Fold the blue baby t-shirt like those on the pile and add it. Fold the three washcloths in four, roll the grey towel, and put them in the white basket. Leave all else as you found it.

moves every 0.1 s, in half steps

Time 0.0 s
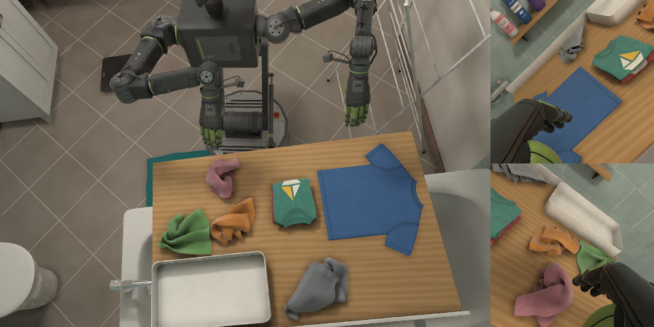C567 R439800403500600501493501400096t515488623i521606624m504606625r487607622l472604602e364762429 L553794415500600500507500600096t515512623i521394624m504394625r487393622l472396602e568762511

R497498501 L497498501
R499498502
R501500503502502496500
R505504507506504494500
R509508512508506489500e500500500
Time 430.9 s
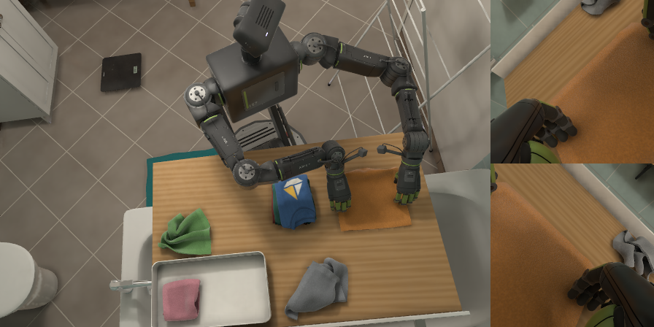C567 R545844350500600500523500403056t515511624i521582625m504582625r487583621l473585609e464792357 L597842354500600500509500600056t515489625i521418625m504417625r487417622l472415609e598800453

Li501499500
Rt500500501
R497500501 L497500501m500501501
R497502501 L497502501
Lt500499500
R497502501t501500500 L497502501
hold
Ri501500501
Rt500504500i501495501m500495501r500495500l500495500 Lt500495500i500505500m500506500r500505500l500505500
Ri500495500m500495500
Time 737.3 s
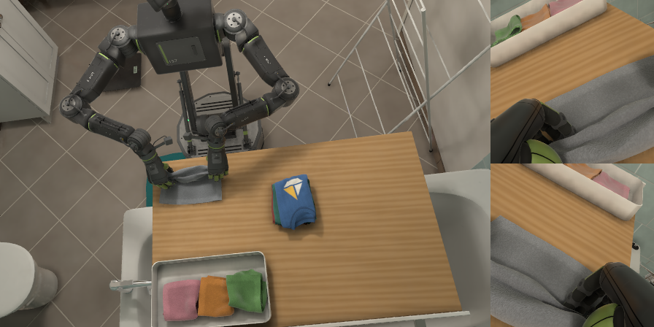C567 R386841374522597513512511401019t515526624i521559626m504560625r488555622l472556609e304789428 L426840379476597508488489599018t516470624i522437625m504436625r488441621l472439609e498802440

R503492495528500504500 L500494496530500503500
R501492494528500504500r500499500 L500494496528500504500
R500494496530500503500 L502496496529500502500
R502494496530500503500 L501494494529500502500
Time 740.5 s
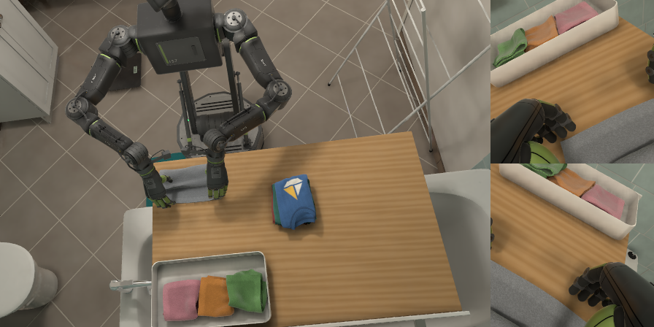C567 R387834358522597513512511401071t515504624i521589625m504590625r487590622l473591608e312786423 L427832363476597508489489599070t515496624i521411625m504411626r488411621l473410609e492796435

R498460512483500498500 L500462513483500498500
R498462520480500498500 L498462520481500497500
R498468524480500498500 L499468522480500498500
R499480518488500498500 L499482515
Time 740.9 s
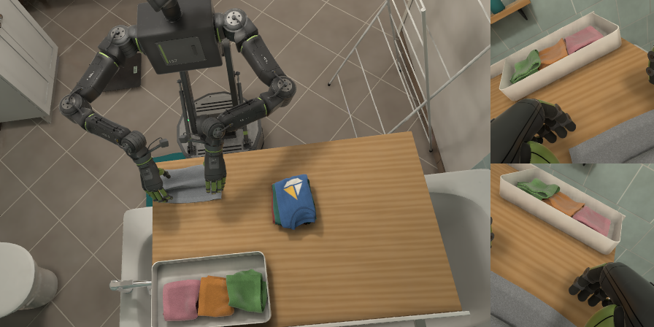C567 R387826361523597499512497401071t515504624i521589625m504590625r487590622l473591608e307784426 L427824366478597494489504599070t515496624i521411625m504411626r488411621l473410609e496794437

L499494506497500501500
L499498502
L499498502500500500500
L501498503
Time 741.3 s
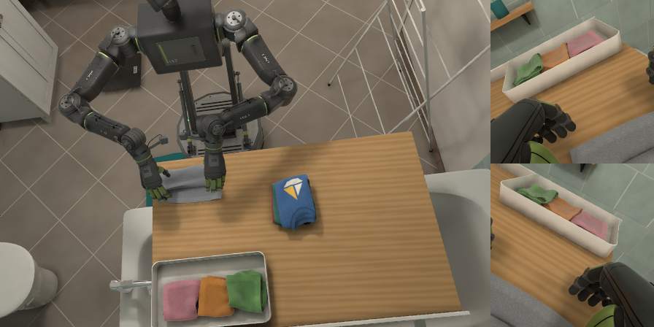C567 R387825361524597498512495401071t515504624i521589625m504590625r487590622l473591608e306784426 L427824366478597493489505599070t515496624i521411625m504411626r488411621l473410609e497795437

hold
R497496519496500500500t500512500i500488500m500488500r500488500l500488501e490496506 L497498519494500499500t500488500i500512500m500512500r500512500l500510500
R492496544485500499500t500507500i500496500m500499500r500494500l500494501e469498520 L490498544485500499500t501489500i500506500m500503499r500506500l500505500
R490496556480500498500t501519499i500491500m500496499r500495500l500495500 L488498555480500498500t500496500m500503500l500502500
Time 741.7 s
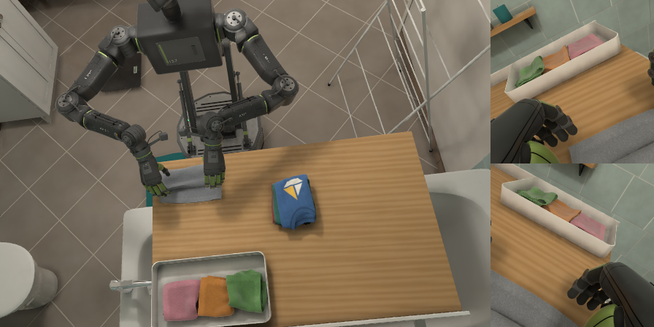C567 R387825364524597495512492401059t515509624i521583625m504584626r487584622l473584610e302784429 L426824368478597489489508599059t515490624i521417625m504417626r488417622l473416610e499796439

R493502551483500498500t500504500i500495500m500495500r500496500l500497500 L493502551483500498500t500496500i500504500m500505500r500504500l500503500
R496506541488500498500t500502500m500495500l500496500 L496508541488500498500t501491500i499506500m500504500
R497510535488500498500m500495500 L499510536489500499500t502475496i499514499m500507499
R497518535485500499500t500509499i500495500m500499500 L498516538487500500500t500495500i500503500m500502500
